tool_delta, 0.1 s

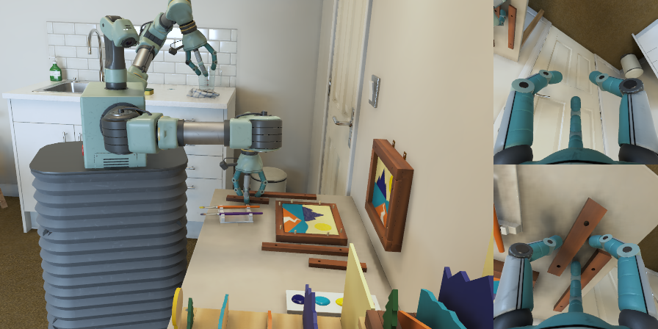R 26 576 1421, 0 100 0, 14 0 99, 47, tips 0 -32 147, 27 16 147, -28 16 146. L -145 201 1706, 37 91 17, -84 24 49, 47, tips 0 32 147, 27 -16 146, -27 -16 146. Base. Camera 593, 1 31 95, 100 -4 0

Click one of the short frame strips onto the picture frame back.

R500499503500500500501i501500500m500500500 L500500500500500500499t500500500i500500500m500500500 B500500500
